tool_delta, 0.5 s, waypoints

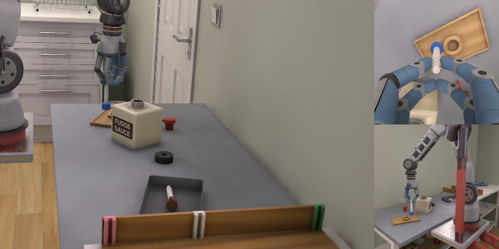R -207 458 1687, 0 100 1, 58 0 82, 7, tips 18 -12 146, 18 12 146, -18 4 143, -18 -7 144. Camera 600, 2 33 94, 100 -7 0

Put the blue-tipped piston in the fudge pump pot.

R357459403501499436493t500513494i500481492m500489495r500512494
